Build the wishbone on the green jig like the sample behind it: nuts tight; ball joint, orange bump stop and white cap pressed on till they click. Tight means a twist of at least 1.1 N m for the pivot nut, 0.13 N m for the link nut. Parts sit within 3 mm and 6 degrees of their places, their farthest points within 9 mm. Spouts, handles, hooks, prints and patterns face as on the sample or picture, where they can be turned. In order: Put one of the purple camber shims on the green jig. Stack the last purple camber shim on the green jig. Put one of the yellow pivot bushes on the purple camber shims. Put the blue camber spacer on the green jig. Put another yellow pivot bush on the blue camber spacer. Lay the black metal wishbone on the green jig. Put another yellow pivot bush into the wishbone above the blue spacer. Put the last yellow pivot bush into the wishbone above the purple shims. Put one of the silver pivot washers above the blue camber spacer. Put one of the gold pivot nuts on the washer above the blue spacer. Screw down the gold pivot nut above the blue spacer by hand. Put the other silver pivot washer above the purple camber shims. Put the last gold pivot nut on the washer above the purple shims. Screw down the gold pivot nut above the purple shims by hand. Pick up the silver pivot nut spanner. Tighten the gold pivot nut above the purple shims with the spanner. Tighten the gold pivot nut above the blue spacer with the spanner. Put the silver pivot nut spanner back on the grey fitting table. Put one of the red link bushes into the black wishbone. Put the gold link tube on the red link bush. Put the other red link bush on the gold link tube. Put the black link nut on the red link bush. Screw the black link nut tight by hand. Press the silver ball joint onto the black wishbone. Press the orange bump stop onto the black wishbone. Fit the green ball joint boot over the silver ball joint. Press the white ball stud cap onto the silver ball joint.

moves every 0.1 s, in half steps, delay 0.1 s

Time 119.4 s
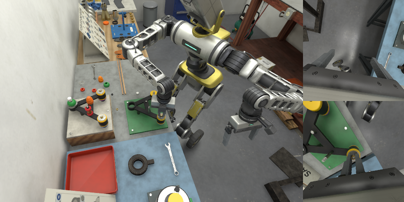C551 R518687380500600500599500486012e477629439 L593661330506597475403500478110e656631361

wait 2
R500500500500546500500
R500500500500590500500
R500500500500604500500
R500500500500606500500
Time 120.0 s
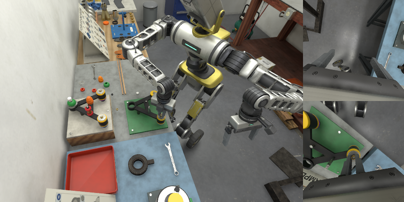C551 R518687380500600500578500438012e477629439 L593661330506597475403500478110e656631361

R500500500500606500500
R500500500500606500500
R500500500500606500500
R500500500500608500500
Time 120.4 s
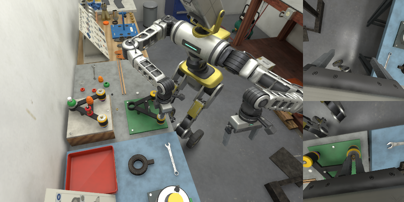C551 R518687380500600500509500400012e477630439 L593661330506597475403500478110e656631361

R500500498500608500500
R500500498500606500500e502514500
R500500498500606500500
R500500498500606500500
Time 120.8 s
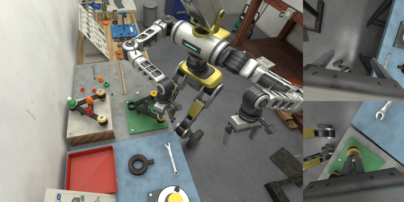C551 R518687380500600500435500424012e478632439 L592661330506597475403500478110e656631361

R500500498500606500500
R500500498498608500500
R500500498498608500500
R500500498500606500500
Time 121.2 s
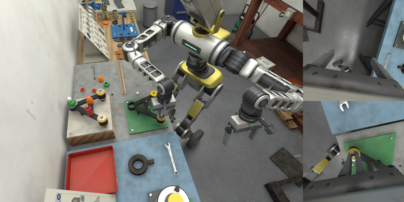C551 R518687379500600500400500495012e478633439 L592661330506597475403500478110e656631361

R500500498500606500500
R498500498500606500500
R498500498498606500500
R498500498500608502500
